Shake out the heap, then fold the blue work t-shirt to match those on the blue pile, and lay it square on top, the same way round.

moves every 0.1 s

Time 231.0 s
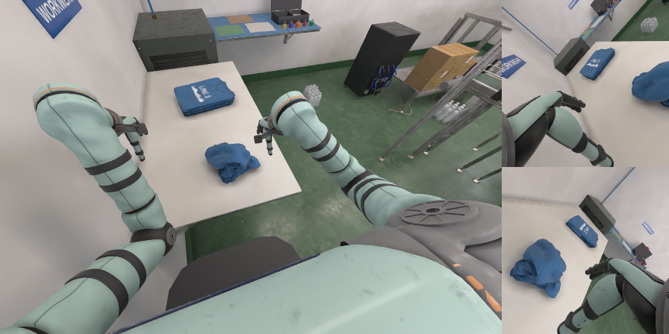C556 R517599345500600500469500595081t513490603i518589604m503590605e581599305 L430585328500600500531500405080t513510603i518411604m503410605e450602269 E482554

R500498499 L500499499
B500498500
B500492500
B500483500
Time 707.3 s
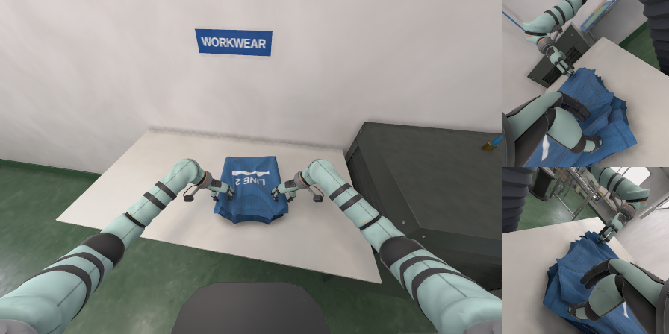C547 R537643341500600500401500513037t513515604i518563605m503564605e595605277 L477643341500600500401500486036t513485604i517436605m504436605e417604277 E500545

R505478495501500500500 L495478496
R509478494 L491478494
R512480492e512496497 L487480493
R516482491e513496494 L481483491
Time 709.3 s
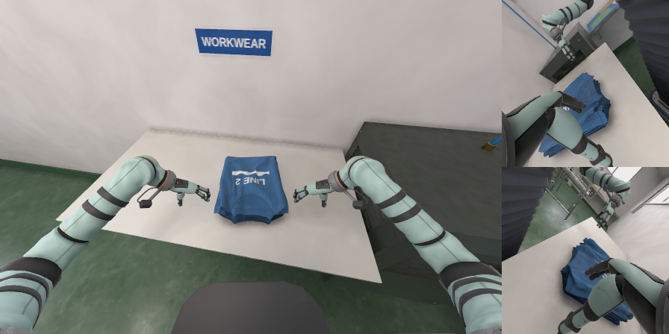C547 R557626327500600501403500525081t513491604i518588604m503588605e616598263 L455626327500600501403500475080t512509604i518413605m503412606e394596263 E500545

R502494490499506500500 L498494490500494500500
R501493490500505500500 L498493490500494500500
R501494490500505500500 L498494490500495500500
R502494491500505501500e503501491 L499494491500495500500
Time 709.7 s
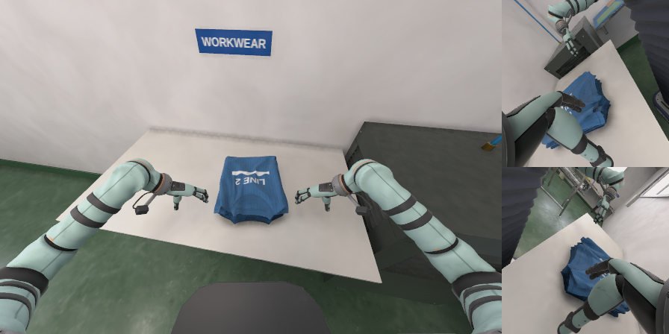C547 R558624323500600500406500533081t513490603i518589604m503589605e619597259 L454624323500600501406500467080t513511603i518411604m503411606e391596259 E500545

R502494491500506501500e502502491 L499494491500495500500
R502494490500506500500 L498494490500495500500
R502494490499505500500 L498494490499494500500
R502494491499505500500 L498494490499494500500
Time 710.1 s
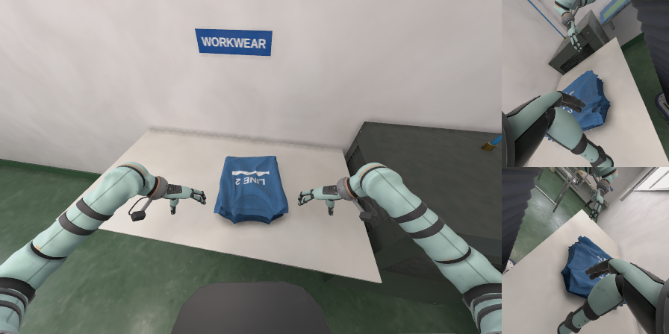C547 R559622320500600500408500540081t513490603i518589604m503589605e621597255 L454622319500600500408500460080t513511603i518411604m503411605e389595256 E500545

R501494491500505500500 L498494491500495500500
R501494490500505500500 L498494491500495500500
R502494491500506500500 L498494491500495500500e497500491
R502495492500505500500 L499495492500496500500
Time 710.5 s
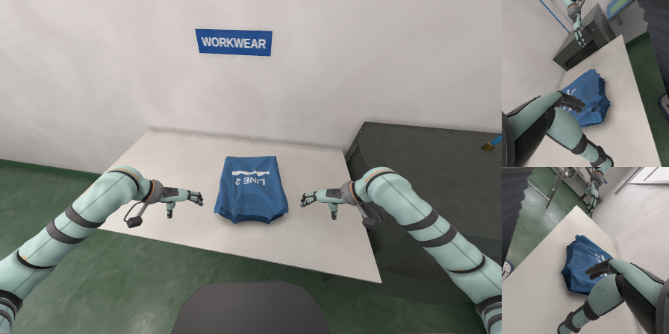C547 R559620316500600500412500548081t513490603i518589604m503589605e623596251 L453620316500600500412500452080t513511603i518411604m503411605e387594252 E500545

R501496494500503500500 L499496494500497500500
L499498497
hold
hold
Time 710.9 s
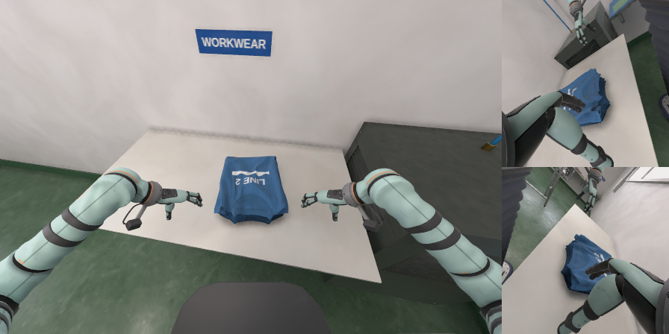C547 R560619315500600500414500550081t513490603i518589604m503589605e624596250 L452620315500600500413500450080t513511603i518411604m503411605e386594251 E500545

hold
hold
hold
hold
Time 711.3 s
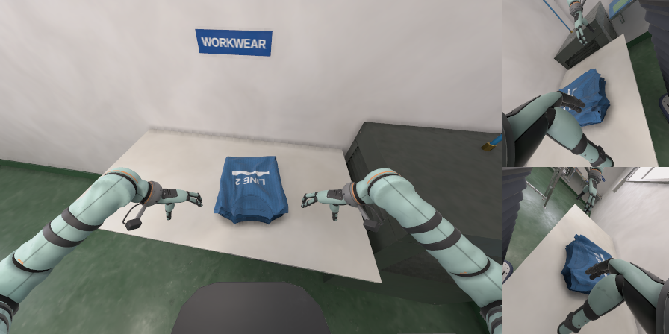C547 R560619315500600500414500550081t513490603i518589604m503589605e624596250 L452619315500600500413500450080t513511603i518411604m503411605e386594251 E500545

hold
hold
hold
hold
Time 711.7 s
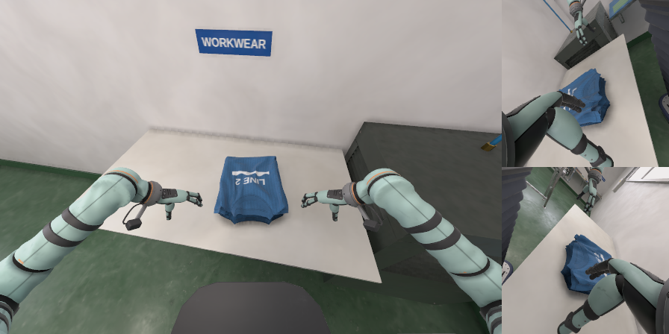C547 R560619315500600500414500550081t513490603i518589604m503589605e624596250 L452620315500600500413500450080t513511603i518411604m503411605e386594251 E500545

done
